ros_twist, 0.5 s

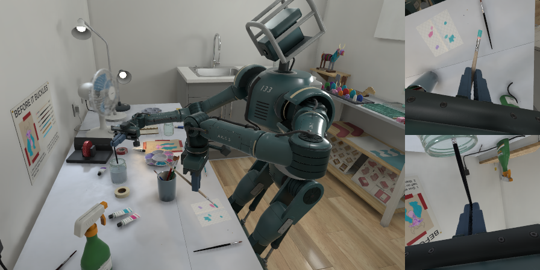R 684 -120 189, 50 86 -11, -87 50 1, 3. L 417 250 200, -1 0 -100, 50 87 -1, 7. Base. Camera 572 908 685, -23 -88 -42, -97 23 3

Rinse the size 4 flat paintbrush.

right_twist: {linear: {x: 0.021, y: -0.004, z: -0.005}, angular: {x: 0.00, y: 0.00, z: 0.00}}
right_gripper: {position: 0.000}
left_twist: {linear: {x: 0.000, y: 0.000, z: 0.000}, angular: {x: 0.00, y: 0.00, z: 0.00}}
left_gripper: {position: 0.000}
cmd_vel: {linear: {x: 0.000, y: 0.000}, angular: {z: 0.000}}
